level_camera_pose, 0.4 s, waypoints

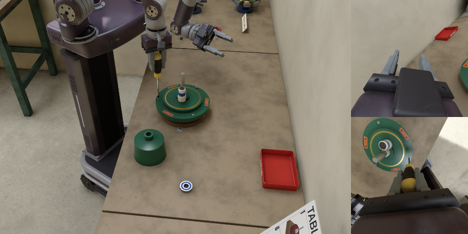R -71 726 1077, -2 100 1, -92 -2 -40, 30. L 186 730 1207, 78 7 -63, -52 64 -57, 56. Base. Camera 944, -1 67 74, 100 1 0
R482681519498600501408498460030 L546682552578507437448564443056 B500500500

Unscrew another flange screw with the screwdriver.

R482681519498600500448499415020 L547683552
